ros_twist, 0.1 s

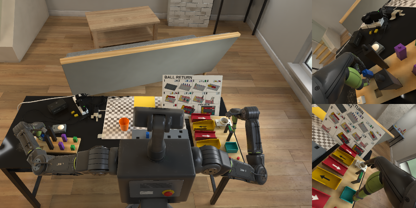R 403 -472 223, -2 0 -100, 100 1 -2, 96, tips 15 -12 123, 21 106 124, 4 106 125, -13 107 122, -28 104 102. L 437 666 61, 0 1 -100, -100 4 0, 19, tips 15 -23 124, 15 -71 125, 7 -43 74, -10 -40 66, -21 -40 59. Base. Camera -448 56 1247, 70 -6 -71, -4 -100 5

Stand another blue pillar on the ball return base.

right_twist: {linear: {x: 0.000, y: 0.000, z: 0.000}, angular: {x: 0.00, y: 0.00, z: 0.00}}
right_gripper: {position: 0.096}
right_thumb: {thumb_x: 0.000, thumb_y: 0.000, thumb_z: 0.000}
right_index: {index_x: 0.000, index_y: 0.000, index_z: 0.000}
right_middle: {middle_x: 0.000, middle_y: 0.000, middle_z: 0.000}
right_ring: {ring_x: 0.000, ring_y: 0.000, ring_z: 0.000}
right_little: {little_x: 0.000, little_y: 0.000, little_z: 0.000}
left_twist: {linear: {x: -0.002, y: 0.003, z: -0.010}, angular: {x: 0.00, y: 0.00, z: 0.00}}
left_gripper: {position: 0.012}
left_thumb: {thumb_x: 0.000, thumb_y: 0.000, thumb_z: 0.000}
left_index: {index_x: 0.000, index_y: 0.009, index_z: 0.000}
left_middle: {middle_x: 0.000, middle_y: 0.000, middle_z: 0.000}
left_ring: {ring_x: 0.000, ring_y: 0.000, ring_z: 0.000}
left_little: {little_x: 0.000, little_y: 0.000, little_z: 0.000}
cmd_vel: {linear: {x: 0.000, y: 0.000}, angular: {z: 0.00}}
